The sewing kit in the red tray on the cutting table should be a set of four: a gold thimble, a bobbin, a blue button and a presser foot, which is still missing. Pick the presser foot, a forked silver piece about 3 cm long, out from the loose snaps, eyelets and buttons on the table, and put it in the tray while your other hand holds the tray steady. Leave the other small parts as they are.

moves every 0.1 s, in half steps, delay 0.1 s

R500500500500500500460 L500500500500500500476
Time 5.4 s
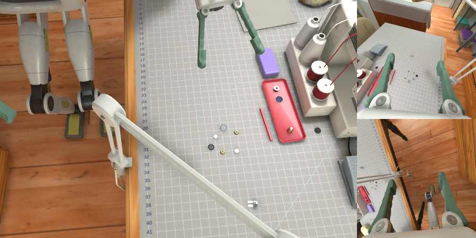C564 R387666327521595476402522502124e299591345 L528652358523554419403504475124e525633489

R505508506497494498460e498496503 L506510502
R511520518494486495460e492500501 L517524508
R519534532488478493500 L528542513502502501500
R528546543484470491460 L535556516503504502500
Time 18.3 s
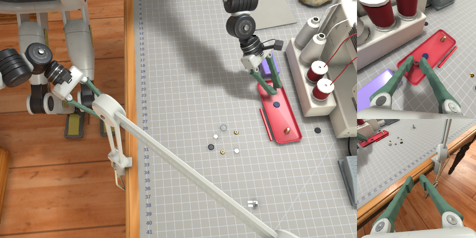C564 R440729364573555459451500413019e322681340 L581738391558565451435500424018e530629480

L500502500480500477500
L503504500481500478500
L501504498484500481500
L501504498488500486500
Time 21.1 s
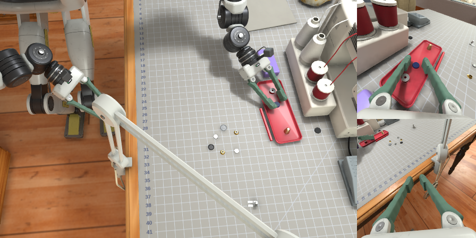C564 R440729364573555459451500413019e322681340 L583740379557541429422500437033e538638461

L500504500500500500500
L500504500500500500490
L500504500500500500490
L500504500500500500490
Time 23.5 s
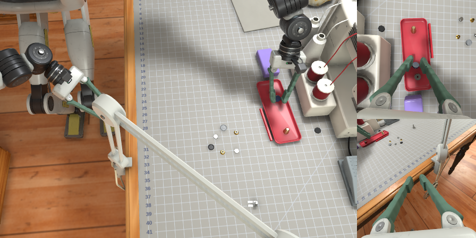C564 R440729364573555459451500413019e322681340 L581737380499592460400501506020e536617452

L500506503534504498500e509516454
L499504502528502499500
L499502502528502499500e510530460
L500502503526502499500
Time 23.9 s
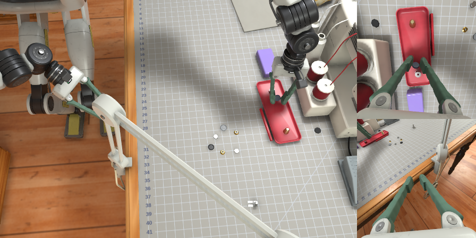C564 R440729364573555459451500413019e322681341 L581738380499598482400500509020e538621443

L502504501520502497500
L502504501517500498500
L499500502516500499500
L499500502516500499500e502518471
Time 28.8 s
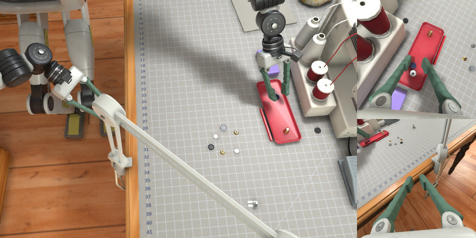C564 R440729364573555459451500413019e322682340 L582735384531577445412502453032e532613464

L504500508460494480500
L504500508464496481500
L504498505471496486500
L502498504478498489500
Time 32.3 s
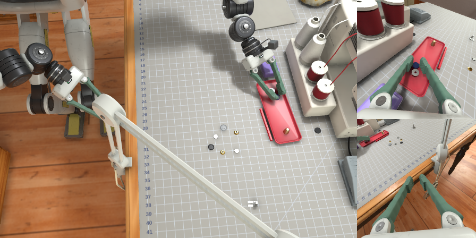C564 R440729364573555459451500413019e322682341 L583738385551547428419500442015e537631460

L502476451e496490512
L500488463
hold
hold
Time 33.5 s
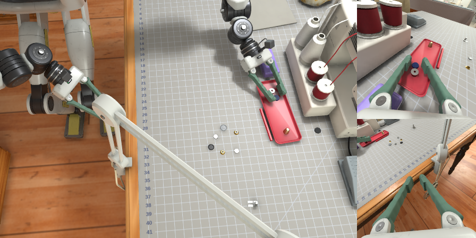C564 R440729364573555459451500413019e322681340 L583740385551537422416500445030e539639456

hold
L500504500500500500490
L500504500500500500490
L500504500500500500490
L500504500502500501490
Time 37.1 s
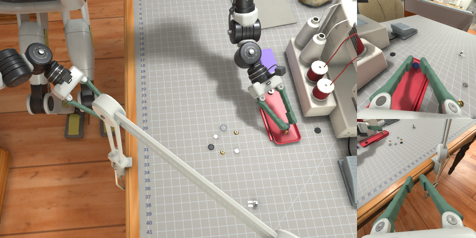C564 R440729364573555459451500413019e322681340 L586733354551537422416500445020e539639453

L503508492
hold
L500502500500500500510
L500500503500500500509
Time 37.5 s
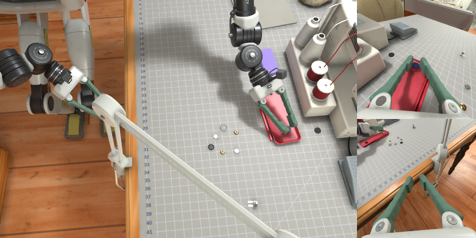C564 R440729364573555459451500413019e322681340 L586734353551537422416500445020e540640452

hold
L500502500
hold
hold
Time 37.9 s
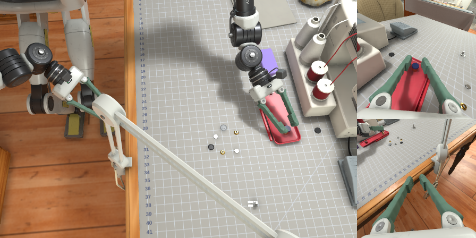C564 R440729364573555459451500413019e322681340 L586734353551537422416500445029e540640452

hold
L498510506
L496520509
L497524508
L498520503
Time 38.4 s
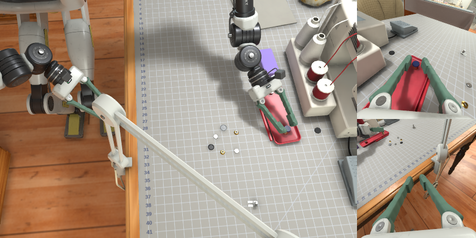C564 R440729364573555459451500413019e322681340 L586736354551537422416500445029e540641451

L499510502
hold
hold
L500502500500500500489
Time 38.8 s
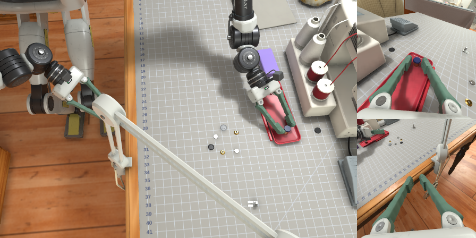C564 R440729364573555459451500413019e322681340 L586739355551537422416500445029e540643449

hold
hold
hold
hold
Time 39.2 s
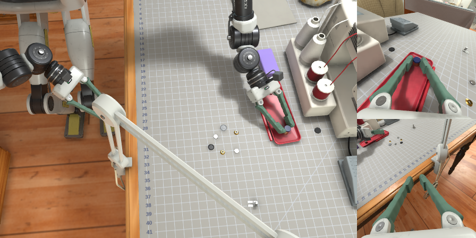C564 R440729364573555459451500413019e322681340 L586739355551537422416500445021e540643449

L500500500500500500495
hold
hold
L495484506498492513500
L493468512491484528500
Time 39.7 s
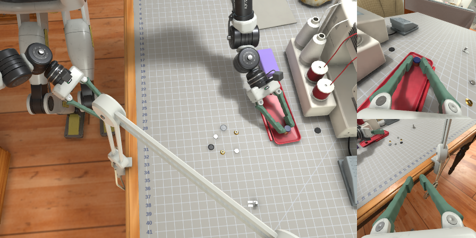C564 R440729364573555459451500413019e322681340 L586739355551537422416500445021e540643449

L492462517484476541500
L494470521477468550500e490466543
L496480522470462557500e491478536
L497488520466458559500e492484527
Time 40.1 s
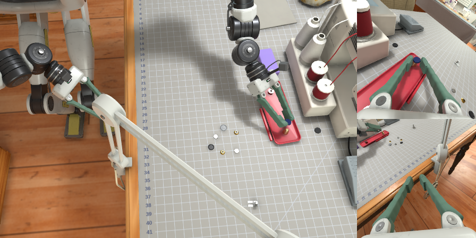C564 R440729364573555459451500413019e322681340 L584732359553544428436465432021e538634459

L500494520464458561500e493488522
L500498520463456560500e494492525
L499500522463456560500
L500500520463456560500
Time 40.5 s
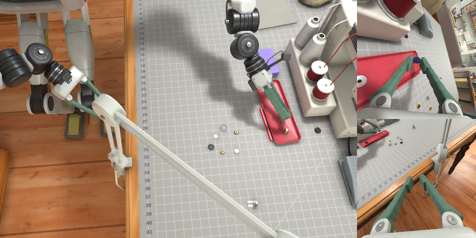C564 R440729364573555459451500413019e322681340 L584731363555548432476430432021e537632463

L500500520461456558500
L499502522460454557500
L498502523461452556500
L499502524459452554500e492502524
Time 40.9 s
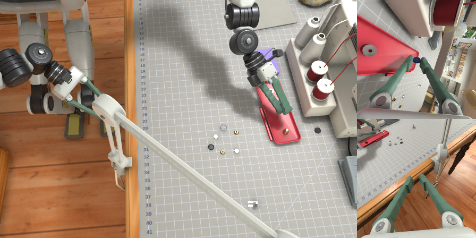C564 R440729364573555459451500413019e322681340 L583731367556552435530415457021e535631467

L498506523458452553500e492506527
L496506525458450553500e492506524
L496506525459450552500e492504524
L496506525460450550500
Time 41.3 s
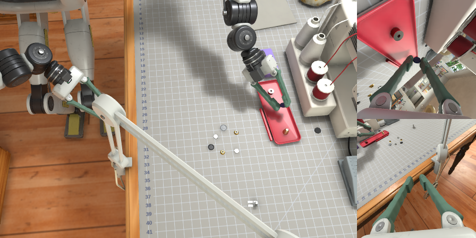C564 R440729364573555459451500413019e322681340 L583732373558555440573433508021e533632473

L496506525459448552500
L496510525460450550500
L497514520462454547500
L498516516466458542500
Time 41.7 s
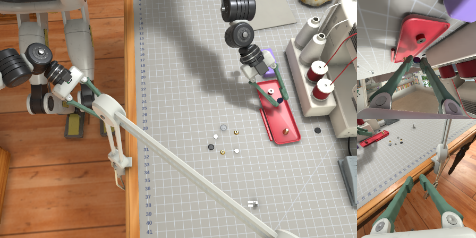C564 R440729364573555459451500413019e322681340 L582734378558559444580471553021e532633477

L498516509473468532500e497514510
L498516506482478524500e498514506
L499510502490488513500
hold
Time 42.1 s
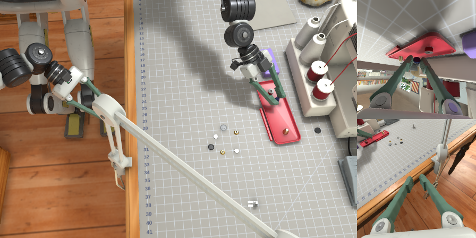C564 R440729364573555459451500413019e322681340 L581737380557562446569500572021e531636479

hold
hold
hold
L500504500
L500508500
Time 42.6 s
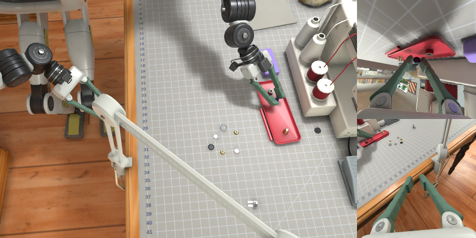C564 R440729364573555459451500413019e322681340 L581738380557562446569500572021e532636478

L502510501
L502510501
L500508500
L498504499500500500510
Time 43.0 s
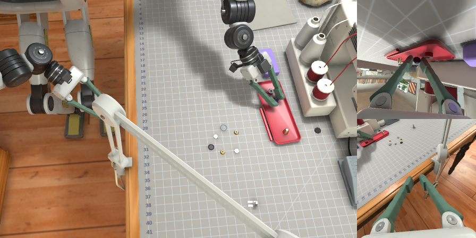C564 R440729364573555459451500413019e322681340 L582740380557562446569500572021e532636477

L498502499
hold
L500502500
hold
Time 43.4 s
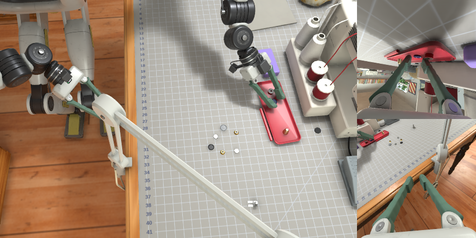C564 R440729364573555459451500413019e322681340 L581740380557562446569500572031e532636477

hold
hold
L500482500508508493500
L500466500516518485500
L500466500525530474500
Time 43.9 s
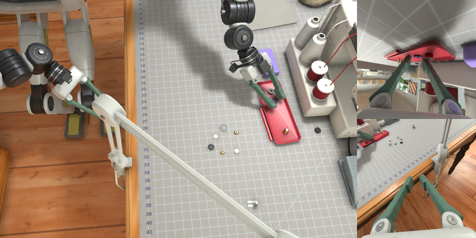C564 R440729364573555459451500413019e322681340 L581738380557562446572495569031e531634478

L502474501534540465500
L500482500540548460500e497478500
L500488500542552457500e497482500
L500490500544554455500e498482499
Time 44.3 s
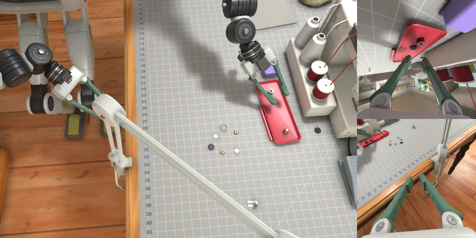C564 R440729364573555459451500413019e322681340 L581733380556562445582464544031e531631479

L500492503544554455500
L499494502542556454500
L500496500540556453500
L500496500539556454500
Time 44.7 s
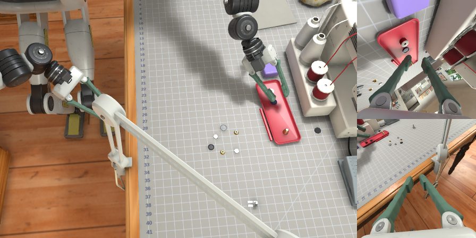C564 R440729364573555459451500413019e322681340 L581731381554562442572431493031e531626478

L500496500538556453500
L499496502536558452500e499488494
L499498502533560452500
L500500500532560454500
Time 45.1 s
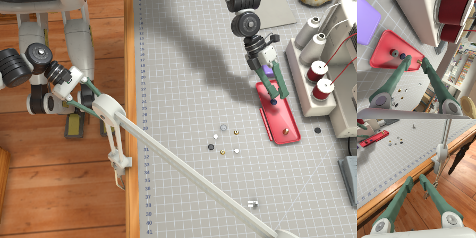C564 R440729364573555459451500413019e322681340 L581730381549561438533421448031e531623475

L498502499530560453500
L498502499529560452500
L497502500527562450540
L497502500524564451540e504496488
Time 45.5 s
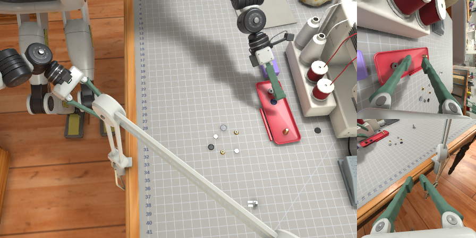C564 R440729364573555459451500413019e322681340 L581730381540560431470438428031e532619471

L497502500522564451540
L498502499522564451540
L497506500520562453540
L497504500517558458540
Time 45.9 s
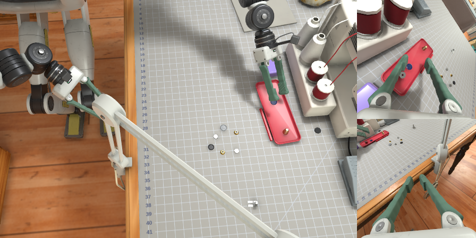C564 R440729364573555459451500413019e322681340 L580731381527561425421470446064e533619467

L498504499514552461529
L498504499510542470500
L498502499507530478500
L500500500504516488500
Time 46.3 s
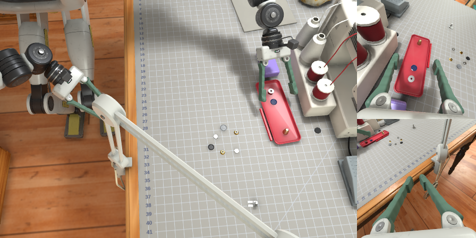C564 R440729364573555459451500413019e322681340 L580732380517562424404495474100e534619464

hold
hold
hold
hold
L500512500
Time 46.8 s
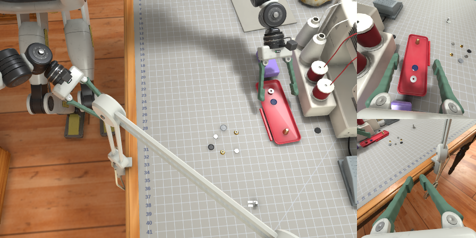C564 R440729364573555459451500413019e322681340 L580732380515563424402500481100e534619463

L500526500
L500532500e508528496
L500532500
L500526500
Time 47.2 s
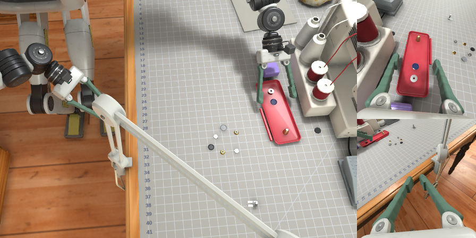C564 R440729364573555459451500413019e322681340 L580737380515563424402500481100e535622462

L498520499
L500510500
hold
hold
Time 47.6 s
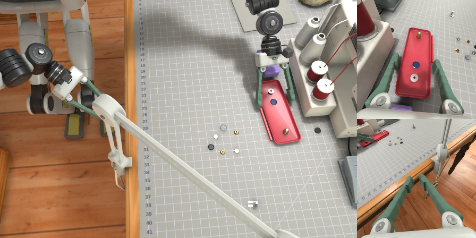C564 R440729364573555459451500413019e322681340 L580740380515563424402500481100e536626461

L498502499500500500485
hold
L500502500
hold
hold
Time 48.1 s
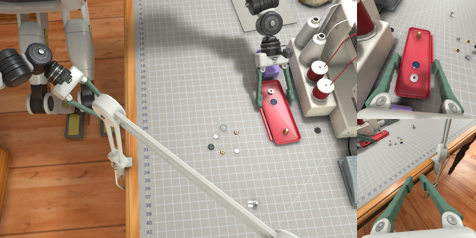C564 R440729364573555459451500413019e322681340 L580741380515563424402500481089e536626461

hold
hold
L500500500500500500495
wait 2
L500486500
L497476500
L487478498
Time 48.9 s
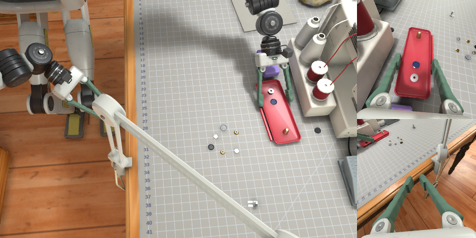C564 R440729364573555459451500413019e322681340 L580740380515563424402500481088e536625461

L473486492
L457494488
L442496487
L425498486500506500500
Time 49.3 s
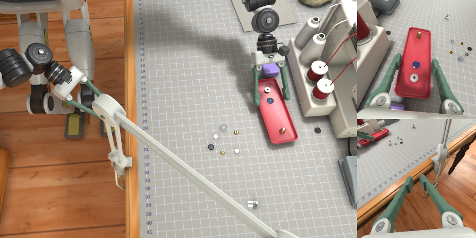C564 R440729364573555459451500413019e322681340 L574737379515563424402500481088e535621463

L411498488499512502500e494488508
L404500495499516502500e495490506
L400500500499520502500e496490505
L398500503500524500500e497490500
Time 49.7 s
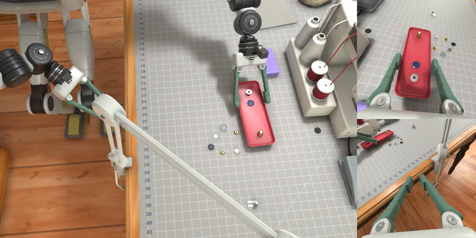C564 R440729364573555459451500413019e322681340 L556736376510563423401500488088e534618464

L396500505500528500500e498492499
L398500506500528500500e498494499
L398500506499528502500
L397500508500528503500
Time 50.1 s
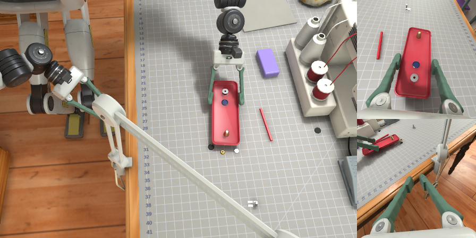C564 R440729364573555459451500413019e322681340 L531736377494563422400501509088e533616463

L396500509500528503500
L398500509500528500500
L398500509500528500500
L402500507499528502500e504508495
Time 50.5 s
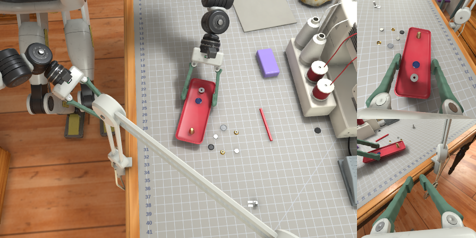C564 R440729364573555459451500413019e322681340 L508736379478563426404501529088e534616461

L410502507499526502500
L424502508502520501500
L441502506502516501500
L459506504500512500500
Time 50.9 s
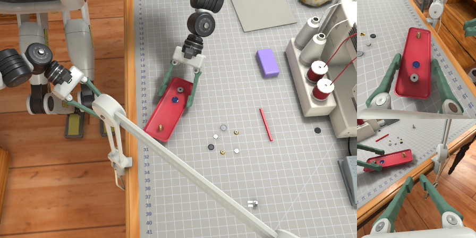C564 R440729364573555459451500413019e322682341 L492737380466563430410500543088e535618460

L473512502500508500500
L487518500
L497520500500500500511
L502514501
